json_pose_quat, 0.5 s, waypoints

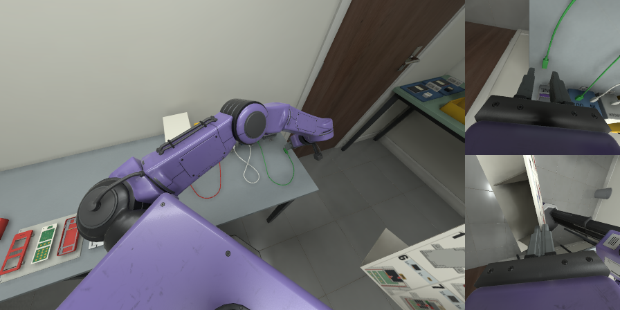R 376 -595 283, -47 17 -87, -81 30 50, 2. L 641 38 61, 25 28 -93, -75 66 0, 33. Base. Head 32 56. Camera 110 37 652, 47 30 -83, 53 -85 0
{"right": {"position": [0.376, -0.595, 0.283], "rotation": [0.148, 0.554, -0.792, -0.212], "gripper": 0.002}, "left": {"position": [0.641, 0.038, 0.061], "rotation": [0.175, -0.404, 0.895, 0.078], "gripper": 0.033}, "base": [0.000, 0.000, 0.000], "head": [0.561, 0.978]}

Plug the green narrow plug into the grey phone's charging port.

{"right": {"position": [0.376, -0.594, 0.284], "rotation": [0.149, 0.554, -0.791, -0.214], "gripper": 0.000}, "left": {"position": [0.641, 0.046, 0.019], "rotation": [0.172, -0.429, 0.883, 0.084]}}
